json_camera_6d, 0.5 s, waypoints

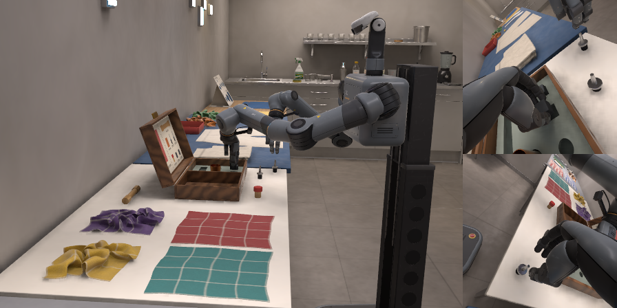R 191 -21 2283, -2 98 21, -26 19 -95, 30, tips 17 23 123, 26 70 124, 6 70 125, -13 40 66. L 10 35 2189, 0 97 22, -9 22 -97, 21, tips 17 -25 123, 25 -63 124, 6 -63 124, -13 -42 56. Base. Camera 1415, 1 -98 -21
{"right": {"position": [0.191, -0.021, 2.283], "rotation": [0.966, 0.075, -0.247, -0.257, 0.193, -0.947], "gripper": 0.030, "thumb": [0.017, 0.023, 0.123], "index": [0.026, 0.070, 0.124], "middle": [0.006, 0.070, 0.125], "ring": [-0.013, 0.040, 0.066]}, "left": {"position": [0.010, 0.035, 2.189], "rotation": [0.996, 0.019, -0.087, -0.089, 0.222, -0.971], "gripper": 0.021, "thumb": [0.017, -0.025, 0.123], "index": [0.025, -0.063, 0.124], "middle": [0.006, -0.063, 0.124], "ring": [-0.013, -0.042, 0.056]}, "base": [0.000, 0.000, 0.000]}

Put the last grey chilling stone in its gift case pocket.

{"right": {"position": [0.191, -0.021, 2.282], "rotation": [0.966, 0.075, -0.247, -0.257, 0.193, -0.947], "gripper": 0.031, "thumb": [0.017, 0.024, 0.123], "index": [0.026, 0.070, 0.124], "middle": [0.006, 0.071, 0.125], "ring": [-0.013, 0.041, 0.066]}, "left": {"position": [0.011, 0.050, 2.194], "rotation": [0.994, 0.022, -0.103, -0.105, 0.221, -0.970], "gripper": 0.006, "thumb": [0.018, -0.038, 0.120], "index": [0.024, -0.057, 0.123], "middle": [0.006, -0.057, 0.122], "ring": [-0.013, -0.042, 0.056]}, "base": [0.000, 0.000, -0.001]}
